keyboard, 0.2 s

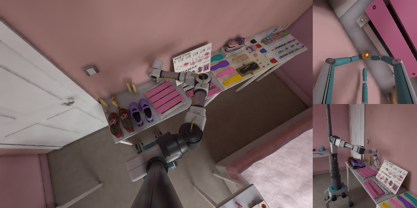R -27 1069 695, -12 96 24, -55 14 -82, 44, tips 0 -28 199, 24 14 199, -24 14 199. Base. Camera 1148, 0 93 36, 100 0 0

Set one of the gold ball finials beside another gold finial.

> d1 f8
